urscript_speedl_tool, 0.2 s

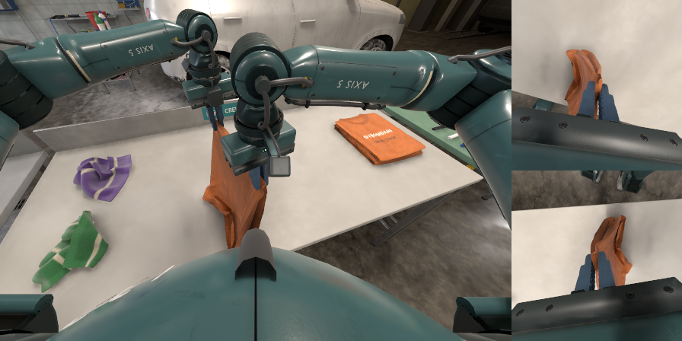R 9 283 226, 3 100 2, -88 4 -47, 7. L -107 283 428, 3 100 2, 88 -3 47, 8. Base. Head 0 48. Camera 1392, 0 74 67, 100 0 0

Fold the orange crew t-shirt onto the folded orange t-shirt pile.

speedl(in_tool([-0.021, -0.031, -0.101, 0.04, -0.03, -0.19]), a=5) # right
rq_move(244) # right
speedl(in_tool([0.020, -0.008, -0.108, -0.07, -0.03, -0.20]), a=5) # left
rq_move(244) # left
set_base([0.000, 0.000, 0.00])
set_head([0.00, 0.00])
